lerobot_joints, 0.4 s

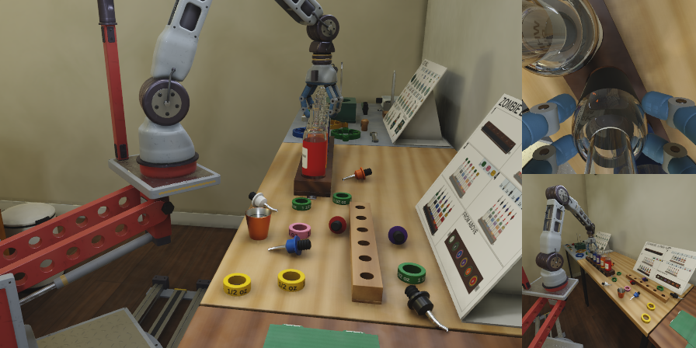R joints 17 17 113 -1 49 55, 763 -138 140, 1 -1 -100, 32 -95 1, 49, tips 18 -32 146, 18 33 146, -18 32 146, -18 -32 146. Torso joints 328. Base. Camera -188 -1155 400, 55 77 -31, 81 -58 -1
{"j1.pos": 16.5, "j2.pos": 16.7, "j3.pos": 113.4, "j4.pos": -0.7, "j5.pos": 49.3, "j6.pos": 55.1, "grip.pos": 39, "thumb_x.pos": 18.4, "thumb_y.pos": -32.3, "thumb_z.pos": 145.6, "index_x.pos": 18.4, "index_y.pos": 33.0, "index_z.pos": 145.9, "middle_x.pos": -18.4, "middle_y.pos": 32.4, "middle_z.pos": 145.6, "ring_x.pos": -18.4, "ring_y.pos": -32.3, "ring_z.pos": 145.9, "t1.pos": 328.1, "forward.pos": 0.0, "left.pos": 0.0, "turn_left.pos": 0.0}

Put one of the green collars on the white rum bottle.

{"j1.pos": 16.5, "j2.pos": 15.5, "j3.pos": 112.2, "j4.pos": -0.7, "j5.pos": 51.8, "j6.pos": 55.0, "grip.pos": 47, "thumb_x.pos": 18.5, "thumb_y.pos": -37.9, "thumb_z.pos": 146.5, "index_x.pos": 18.4, "index_y.pos": 38.2, "index_z.pos": 146.8, "middle_x.pos": -18.4, "middle_y.pos": 38.1, "middle_z.pos": 146.6, "ring_x.pos": -18.4, "ring_y.pos": -38.3, "ring_z.pos": 146.8, "t1.pos": 328.1, "forward.pos": 0.0, "left.pos": 0.1, "turn_left.pos": 0.0}
